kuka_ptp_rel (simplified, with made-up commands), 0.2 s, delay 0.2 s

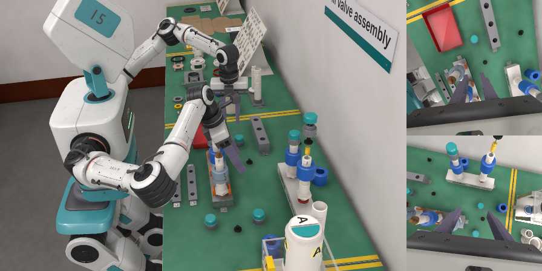R joints 111 45 -87 112 -90 91 -117, 489 -173 240, 38 3 -92, 7 -100 0, 78. L joints 123 20 -114 81 122 -85 134, 498 99 214, 0 0 -100, 99 -16 0, 35. Torso joints 289. Base. Camera 393 -1103 994, 0 82 -57, 99 -5 -8

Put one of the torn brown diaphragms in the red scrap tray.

R: PTP_REL {A1 2.73, A2 -5.52, A3 0.00, A4 7.94, A5 -1.34, A6 2.90, A7 16.76}
L: PTP_REL {A1 1.11, A2 -6.29, A3 1.81, A4 -3.91, A5 2.52, A6 -1.23, A7 2.89}
